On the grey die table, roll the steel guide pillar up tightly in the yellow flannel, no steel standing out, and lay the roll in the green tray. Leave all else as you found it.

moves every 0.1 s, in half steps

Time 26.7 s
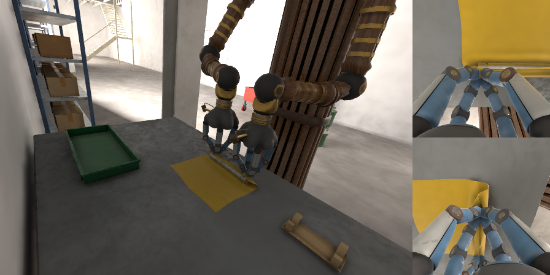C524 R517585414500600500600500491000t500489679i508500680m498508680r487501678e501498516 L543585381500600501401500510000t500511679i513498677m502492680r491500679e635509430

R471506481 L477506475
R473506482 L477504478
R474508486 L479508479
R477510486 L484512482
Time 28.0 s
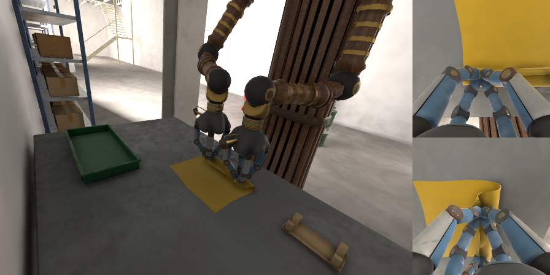C524 R510587408500600500600500491000t500489679i508500680m498508680r487501678e499496510 L536587375499600500401499510000t500511679i514498677m502492680r491500679e627510426

Rt500495498i506500498m502506498r499499497 Lt500505497i501502497m498495496r494500498
Rt500487501i518500499m502515499r487499501 Lt500511499i513502501m498480502r484500499
Rt500486501i518500500m502518500r485499502 Lt500514501i515501503m499479502r479499502
Rt500488501i514500501m501514501 Lt500513502i513500503r480499502
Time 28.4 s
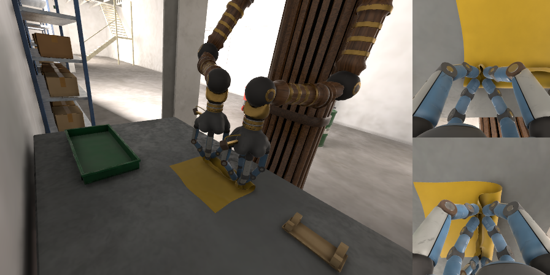C524 R509587408500600500600500491022t500478679i520500677m500519677r478500678e499496510 L536588375500600500400500510024t500522677i523500677m500478679r482501676e627510426

Rt500494500i510500502m500511502r494500501 Lt500507502i505500502m500494500r482499503
Ri508500502m500508502 Lt500502501r485499503
R501498501i507500502m499507502 L500498503r488500504
R501482501m499507502 L500480503
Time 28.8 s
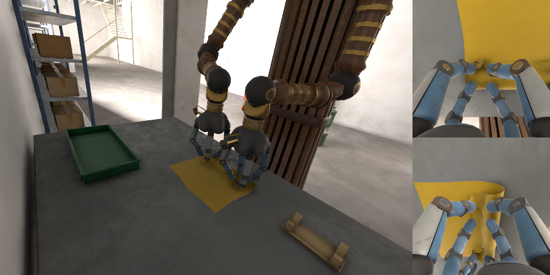C524 R509587408500600500600500491036t500472679i528500678m501528678r472500679e499496510 L536587375500600500400500510037t500528679i528500679m500472679r470499677e627510426

R504466501m499505502 L502464507r492501505
R520462511i499500500m500499500 L513464521r501501502
R538472524t500501500i497500499m500497499 L527474538i500500499r507501499
R554486533m500496499 L540486553500498500500r509500498
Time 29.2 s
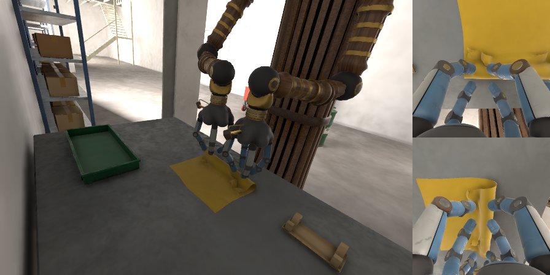C524 R512581410500600500600500491040t500472679i531500679m500531679r472500679e499497513 L538581378500600500400500510037t500528679i528500679m500472679r464500681e632510428

R560496536i498500500e524512527 L542496560
R558500535 L539500557e548494514
R548500530501498499500i499500500 L535500548
R529500517 L519502527501500499500
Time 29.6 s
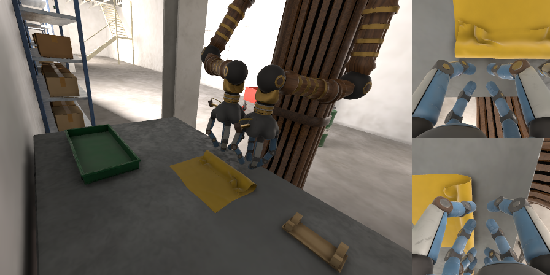C524 R525579418500600499600500491036t500473679i528500679m500528679r472500679e503499519 L547580391499600499400499509037t500528679i528500678m500472679r472500679e643508432

R509500506 L506502508
hold
hold
hold
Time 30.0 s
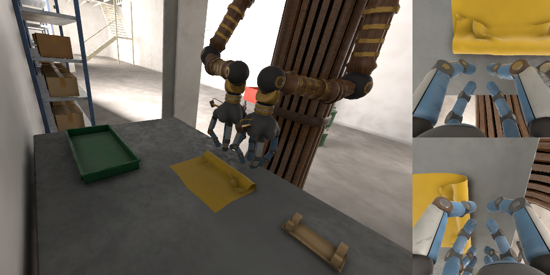C524 R526580418500600500600500491036t500473679i528500679m500528679r472500679e503499519 L548580392500600500400500509037t500528679i528500678m500472679r472500679e644508433

hold
L503498503
R501500504 L503498503
hold
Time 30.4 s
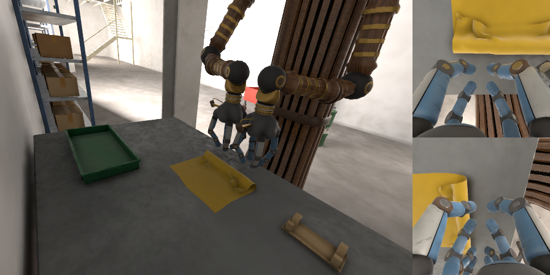C524 R526580419500600500600500491036t500473679i528500679m500528679r472500679e503499520 L548580392500600500400500509037t500528679i528500678m500472679r472500679e644508433

hold
R500502500 L501502501
R499524499500502500500 L499524499
R496546499500504500500 L496546496500502500500
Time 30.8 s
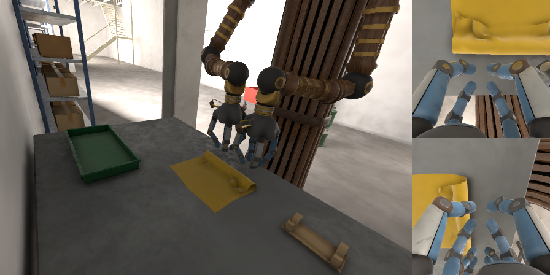C524 R526582419500600500600500491036t500473679i528500679m500528679r472500679e504499519 L548582392500600500400500509037t500528679i528500678m500472679r472500679e644508433

R490544493 L490542490
R481528485 L481526485499502501500
R474508481499500501500 L476506479
R469492478 L471492475
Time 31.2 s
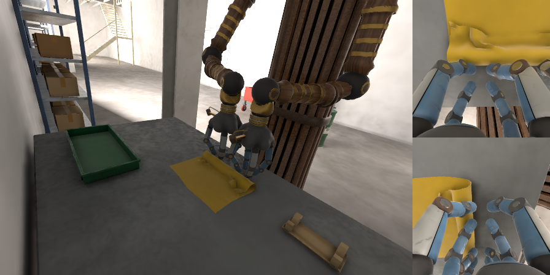C524 R522588416500600500599500490035t500473678i528500679m500528679r473500678e504499516 L544589388500600500401500511036t500527679i528500678m500472679r472500679e639509431

R467488474t500499501e497498480 L467488474
R467492474 L466490475
R469496475 L467496474t500501500
R467500474t500497501 L467500474
